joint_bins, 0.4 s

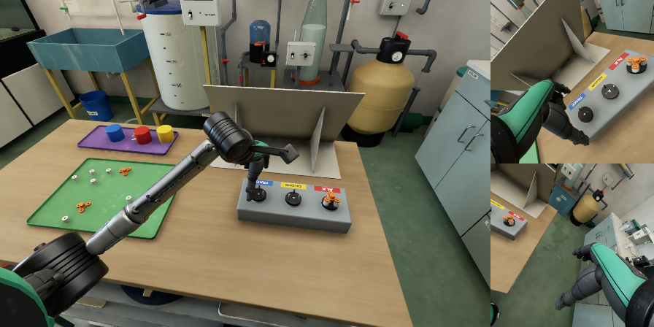R joints 36 112 -26 137 85 -54 44, 381 -321 257, -1 0 -100, 100 0 -1, 96, tips 15 -12 123, 21 106 124, 4 106 125, -13 107 122, -28 104 102. L joints 31 28 -31 115 22 -88 35, 500 121 117, 1 -3 -100, -100 9 -1, 70, tips 16 11 123, 15 -104 124, 6 -43 74, -10 -40 66, -21 -39 59. Torso joints 327. Base. Head 17 39. Camera 103 25 531, 71 23 -66, 30 -96 -1

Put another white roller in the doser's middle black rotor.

128 128 128 128 128 128 128 255 128 128 128 128 128 128 128 128 128 128 128 128 128 128 128 124 140 140 136 144 128 117 131 128 113 129 128 140 129 128 128 128 128 128 128 128 128 128 128 128 128 128 128 128
